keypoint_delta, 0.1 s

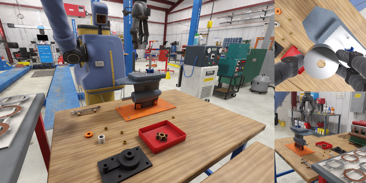R 9 -10 669, -1 100 0, 37 1 93, 53, tips 0 -38 176, 15 37 178, -15 37 178. Camera 384, 1 33 94, 100 -2 0

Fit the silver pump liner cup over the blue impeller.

R532486542506500515495500488t500514496i500489498m500490498
